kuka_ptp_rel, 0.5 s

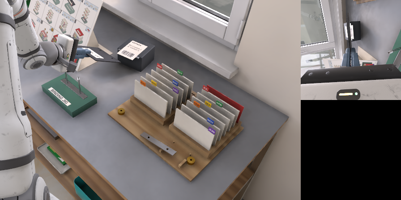R joints -46 37 115 -113 48 59, 590 325 184, 89 -7 -45, -45 -2 -89, 2. Torso joints 480. Camera -30 -309 826, 62 36 -70, 56 -83 6

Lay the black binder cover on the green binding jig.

PTP_REL {A1 -11.88, A2 9.80, A3 8.04, A4 -8.79, A5 27.68, A6 21.75}
GRIP(0.0)
